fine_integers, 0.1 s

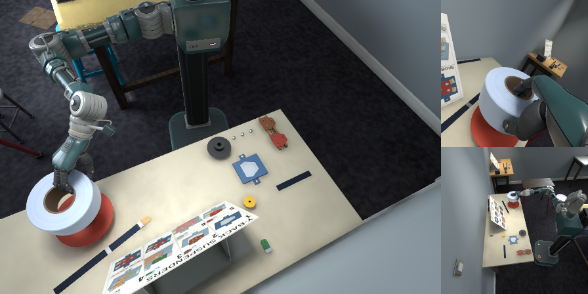R 594 -432 210, 35 -4 -94, 62 -74 26, 45, tips 16 20 124, 23 81 125, 6 80 126, -10 42 56, -22 42 51. Base. Camera 969 -130 954, -48 14 -87, 21 98 4
59361,-43186,21005,27475,10524,4727,4535,1567,2034,12415,2305,8131,12550,641,8007,12572,-966,4220,5606,-2203,4207,5062,0,0,0

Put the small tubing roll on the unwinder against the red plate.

59558,-43831,18721,27237,10435,4838,3087,1869,5954,10917,2238,6031,12152,561,6043,11873,-974,4236,5594,-2173,4210,5052,-10,2,-4
